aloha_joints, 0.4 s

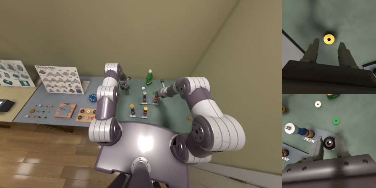R joints -12 12 74 71 121 14 38, 486 -54 185, 44 30 -85, 57 -82 1, 32. L joints 11 78 0 76 0 26 134, 526 276 58, 0 0 -100, -57 -82 0, 50. Torso joints 874. Base. Camera 11 14 915, 51 9 -86, 18 -98 0
[0.186, 1.365, -0.008, 1.321, 0.002, 0.457, 2.344, 0.53, -0.205, 0.205, 1.289, 1.245, 2.117, 0.242, 0.659, 0.34, 0.874, 0.000, 0.000, 0.000]

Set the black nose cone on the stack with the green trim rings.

[0.186, 1.365, -0.008, 1.321, 0.002, 0.458, 2.343, 0.53, -0.208, 0.232, 1.311, 1.197, 2.133, 0.243, 0.646, 0.30, 0.874, 0.000, 0.000, 0.000]
